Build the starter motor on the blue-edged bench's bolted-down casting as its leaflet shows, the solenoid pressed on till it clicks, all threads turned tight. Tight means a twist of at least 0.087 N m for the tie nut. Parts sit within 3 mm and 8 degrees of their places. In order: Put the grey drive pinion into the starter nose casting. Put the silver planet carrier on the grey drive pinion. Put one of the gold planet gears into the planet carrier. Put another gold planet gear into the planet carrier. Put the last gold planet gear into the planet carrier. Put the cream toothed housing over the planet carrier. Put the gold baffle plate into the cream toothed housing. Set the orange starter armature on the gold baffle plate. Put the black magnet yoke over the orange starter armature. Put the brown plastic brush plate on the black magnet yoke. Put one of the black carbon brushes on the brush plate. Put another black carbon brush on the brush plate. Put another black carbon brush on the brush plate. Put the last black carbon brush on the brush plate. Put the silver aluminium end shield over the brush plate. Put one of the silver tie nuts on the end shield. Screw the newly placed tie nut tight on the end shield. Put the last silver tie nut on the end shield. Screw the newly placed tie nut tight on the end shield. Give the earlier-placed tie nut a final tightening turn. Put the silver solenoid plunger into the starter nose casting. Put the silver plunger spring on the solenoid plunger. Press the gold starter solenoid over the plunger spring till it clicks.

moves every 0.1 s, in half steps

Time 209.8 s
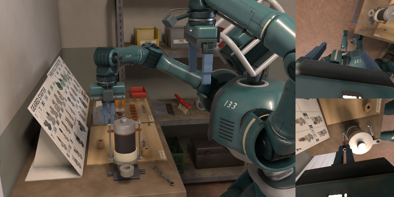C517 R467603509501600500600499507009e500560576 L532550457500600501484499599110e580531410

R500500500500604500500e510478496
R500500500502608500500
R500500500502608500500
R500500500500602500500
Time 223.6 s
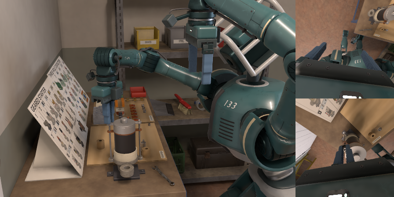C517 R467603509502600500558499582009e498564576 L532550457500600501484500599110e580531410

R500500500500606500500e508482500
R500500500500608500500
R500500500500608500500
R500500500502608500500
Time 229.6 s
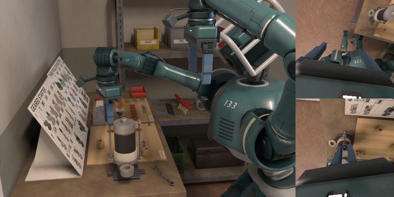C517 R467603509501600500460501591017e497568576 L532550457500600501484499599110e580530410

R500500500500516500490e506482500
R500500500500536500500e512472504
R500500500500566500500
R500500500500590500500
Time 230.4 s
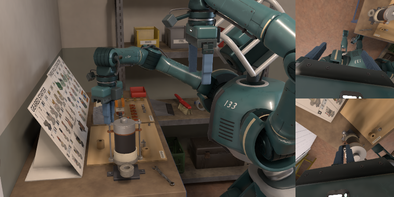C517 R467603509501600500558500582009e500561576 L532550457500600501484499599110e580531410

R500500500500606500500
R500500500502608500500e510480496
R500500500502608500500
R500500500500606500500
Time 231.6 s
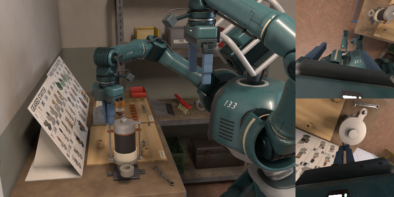C517 R467603509501600500570499428009e504553575 L532550457500600501484500599110e580531410

R500500500502564500500
R500500500502590500500
R500502500500604500500
R500502500500606500500
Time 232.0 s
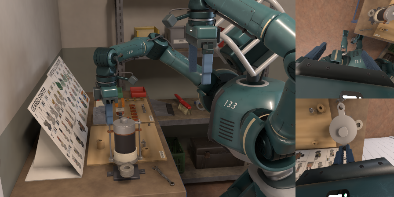C517 R467603509501600499518499402009e506550574 L532550457500600501484499599110e580531410

R500502500502606500500
R500502500502602500500
R500502500502578500500
R500502500500552500500
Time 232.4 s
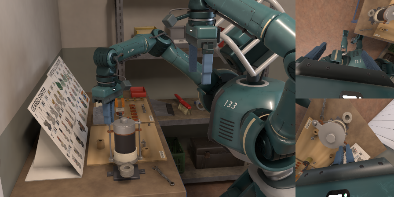C517 R467603509501600500450500413009e508547572 L532550457500600501484500599110e580531410

R500502500500538500500
R500502500500534500500
R500502500502534498500
R500502500502540498500
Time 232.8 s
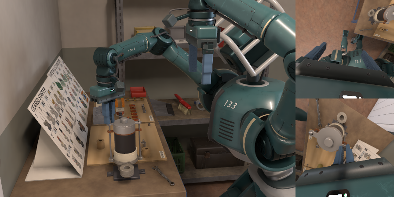C517 R467603509501600500429501430009e509545572 L532550457500600501484500599110e580531410

R500502500502564500500e514482488
R500502500500590500500
R502502500502604500500
R502502500502598500500
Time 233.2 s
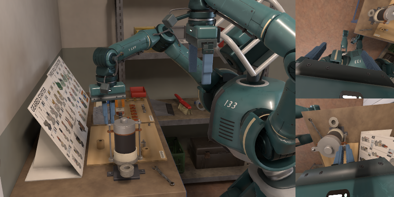C517 R467603509501600499402501482009e512541569 L532550457500600501484500599110e580530410

R502502500502562500500
R502502500500524500500
hold
hold
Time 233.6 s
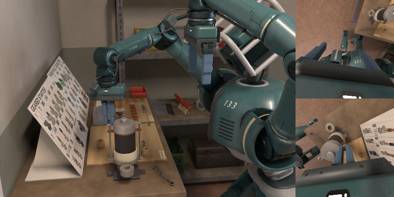C517 R467603509501600499401501510009e514540568 L532550457500600501484500599110e580530410

R502502500500498498519
hold
hold
hold
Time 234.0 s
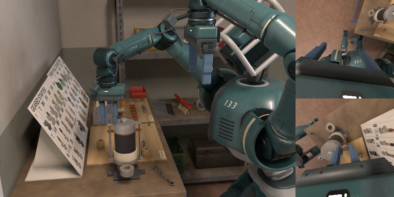C517 R467604509502600499400502510028e514540568 L532550457500600501484499599110e580530410

R500500500500494500500
R498498500500460500500
R498498500500422500500
R498498500500404500500
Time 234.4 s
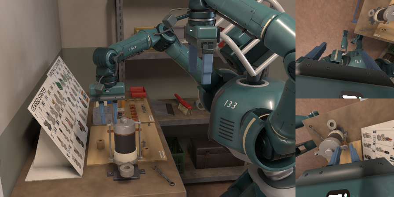C517 R467603509502600500402502481028e512542569 L532550457500600501484499599110e580530410

R498496500498408500500
R500482500498440500500
R502464504500476500500
R506442518500490502500e520478508
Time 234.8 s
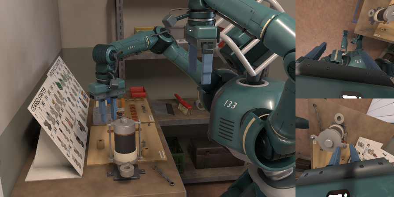C517 R467600509502600500420501440028e510544571 L532550457500600501484500599110e580530410

R510430536500486502500
R521450566500482500500
R529484588500480498500
R533512600500478500500
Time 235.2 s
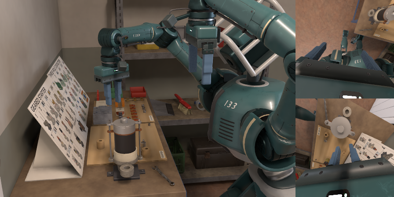C517 R471590522501600500428501431028e516540582 L532550457500600501484499599110e580531410

R533528598500476500500
R533538596500474500500
R531542594500474500500
R531542594502476500500e535532588
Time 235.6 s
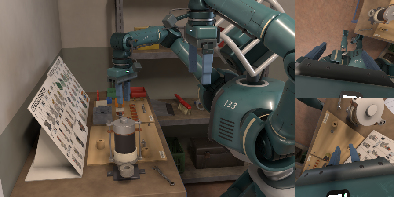C517 R477597543501600499442500419028e522545604 L532550457500600501484499599110e580531410

R531542594502476498500e539536584
R531542594500474498500e541550584
R531542594500474500500e537572586
R531542596502474500500
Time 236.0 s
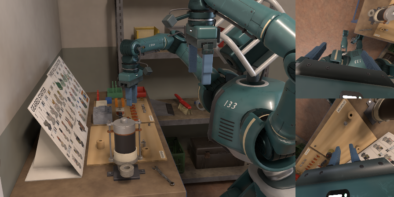C517 R484606563501600499458500409028e530556623 L532550457501600501484499599110e580531410

R531542596502474500500
R531542594502474500500
R531542594500474500500
R531542594500474498500
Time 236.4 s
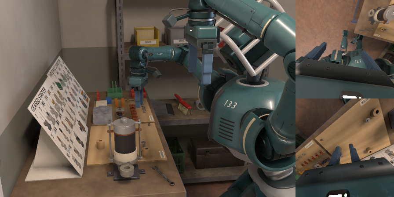C517 R490615583500600499477499403028e541574637 L532550457500600501484499599110e580530410

R531546592502476498500
R529550590502476500500
R527558586502476500500
R525566578502478500500
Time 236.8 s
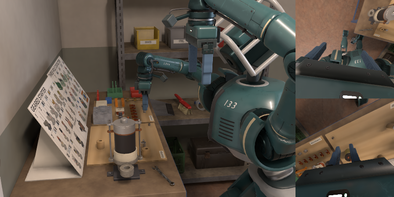C517 R496626603500600499495499400028e555593644 L532550457500600501484499599110e580530410

R523572568502480500500e560558505
R516570550502482500500
R510566532502486498500
R502548514500490500500
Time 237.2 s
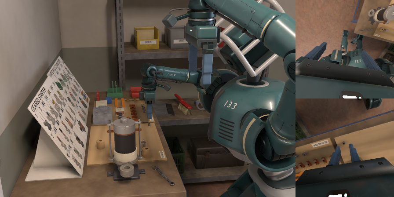C517 R500640614501600500508500400028e566603645 L532550457500600501484499599110e580531410

R502530506
R500512500
R500504498
hold
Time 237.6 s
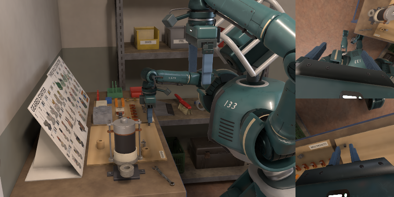C517 R500645614501600500510500401028e567604645 L532550457500600501484499599110e580531410

hold
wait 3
R498512500500498500500
R496522500
R498526500
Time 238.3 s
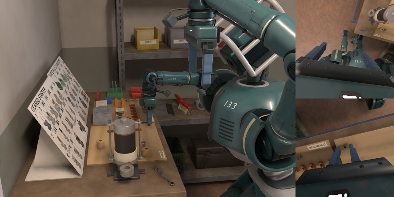C517 R500647614501600500511500401028e567604645 L532550457500600501484500599110e580531410

R500520500
R500512500
hold
hold
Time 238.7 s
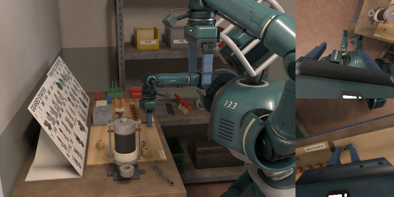C517 R499650614501600500511500401028e567603645 L532550457500600501484499599110e580531410

hold
R500500500500500500479
hold
hold
hold
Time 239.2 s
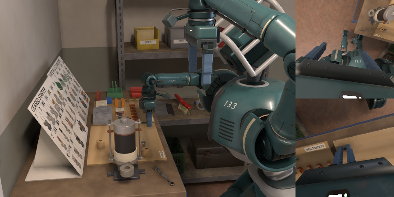C517 R499650614501600500511500401010e567603645 L532550457500600501484499599110e580531410

hold
hold
R500490500500500500497
R500472500
R500446490
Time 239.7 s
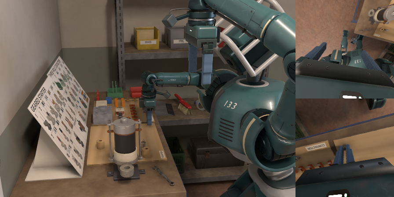C517 R499647614501600500511500401009e567603645 L532550457500600501484500599110e580531410

R498422476500498500500
R496412458
R495414438500496498500
R493424422
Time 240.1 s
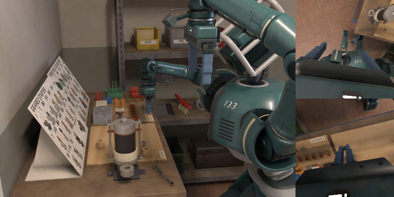C517 R499630606501600500513500401009e559597645 L532550457500600501484500599110e580531410

R491432412500496500500
R491442406
R493448402500498500500e434428475
R491450400498496500500
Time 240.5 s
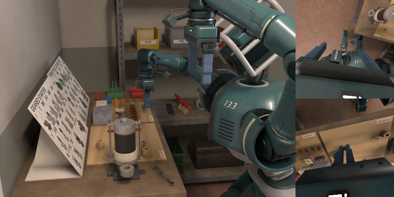C517 R497617586501600500515500401009e544583641 L532550457500600500484500599110e580531410

R491450400
R491452400498496500500
R491452400
R489452398500496500500
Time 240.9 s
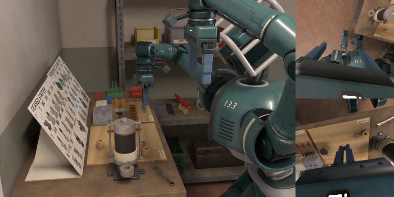C517 R496606564501600500517500402009e530568630 L532550457500600500484500599110e580531410

R489452400e447432426
R491452400498496500500e455436422
R491452400e459444418
R491454400e461452412
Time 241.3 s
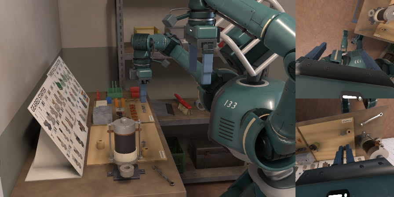C517 R494596543501600500520500402009e520554613 L532550457500600500484500599110e580530410

R491456398500498500500e467456408
R491470396500496500500e469464406
R491486394498496500500e471474404
R491514410e475490422
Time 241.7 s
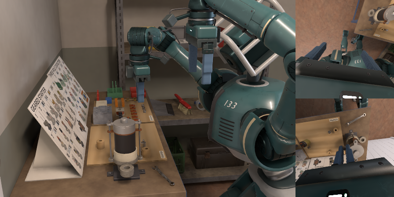C517 R493590521501600500522500402009e513546592 L532550457500600501484500599110e580530410

R493542440500498500500
R496552472
R498542490
R500524498
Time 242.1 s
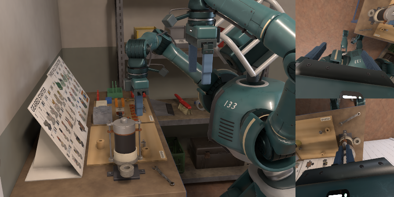C517 R492598512502600501523500403009e509548585 L532550457500600501484500599110e580531410

R500510500
R500502502498500500500
hold
hold
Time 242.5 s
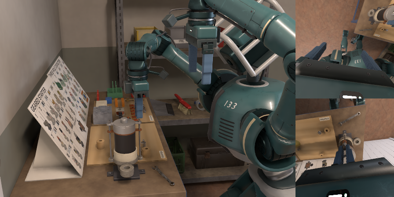C517 R492600512501600500523499403009e509549586 L532550457500600501484500599110e580531410

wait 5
R500502500
R500504500
R500508500
R500510500
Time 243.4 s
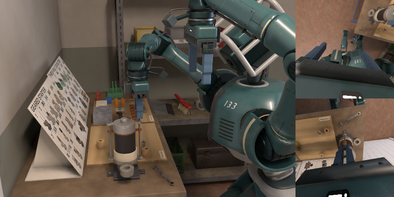C517 R492600512501600500523500403009e509549586 L532550457500600501484499599110e580531410

R500510500
R500506500
R500504500
R500504500
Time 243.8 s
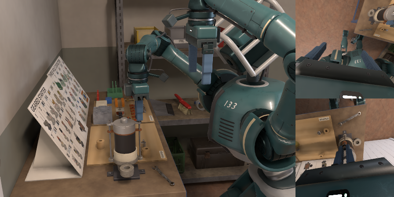C517 R492602512501600500523499403009e509549586 L532550457500600501484499599110e580531410

R500504500
hold
R500500500
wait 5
R500500500500502500500
R500500500500514500500
R500500500500534500500
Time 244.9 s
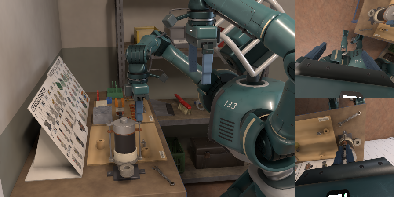C517 R492602512501600500519499402009e509549586 L532550457500600501484499599110e580531410

R500500500502560500500
R500500500502582500500
R500500500500592500500
R500500500500594500500e522470494
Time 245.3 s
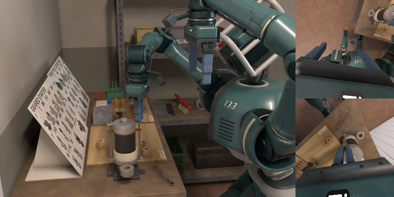C517 R492602512501600500465500406009e511546585 L532550457500600501484500599110e580531410

R500500500502594500500
R502500500502594500500
R502500500500594500500
R502500500500588500500
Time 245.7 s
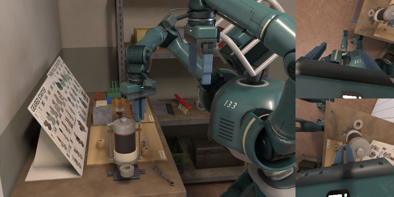C517 R492602512501600500413501450009e516540584 L532550457500600501484500599110e580530410

R502500500502556500500
hold
hold
hold
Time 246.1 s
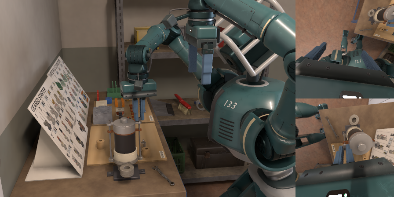C517 R492602513501600500404501473009e518538583 L532550457501600501484500599110e580530410

R502500500500484500508
R502500500500464500500
R500502500500434500500
R498502500500408500500
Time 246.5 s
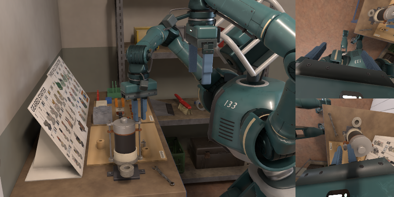C517 R492602512501600500414501449017e516540584 L532550457500600501484499599110e580530410

R498500500500396500500e478528510
R498500500498394500500
R500500500500394500500
R500502502500394500500
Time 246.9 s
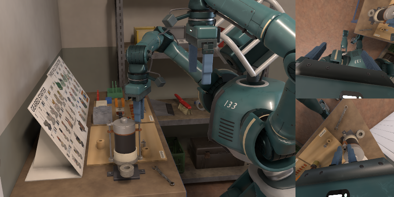C517 R492602512501600500474500404017e511546586 L532550457500600501484499599110e580531410

R500502500500394500500
R500502500500392500500e482524502
R498500500500392500500
R500500500500394498500
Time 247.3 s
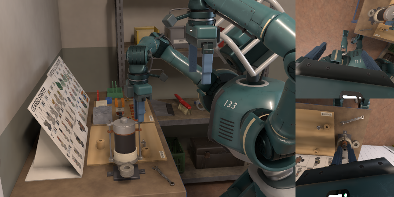C517 R492602512501600500550500413017e507552586 L532550457500600501484500599110e580530410

R500500500500394498500
R500500500500394500500
R500502500498394500500e488522500
R500502500500392500500
